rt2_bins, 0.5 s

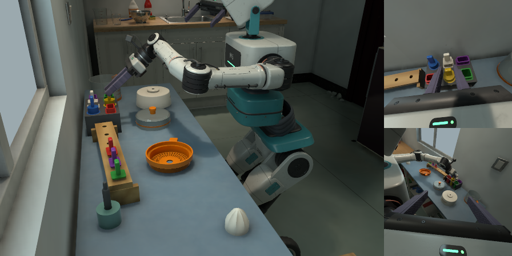R 218 -306 338, 64 64 -42, 74 -67 11, 128. L 644 37 138, 76 7 -65, 9 -100 0, 34. Base. Camera 554 1277 546, -17 -89 -43, -98 19 0

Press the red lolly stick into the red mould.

0 128 128 128 128 128 128 0 125 165 169 128 128 129 173 128 128 128
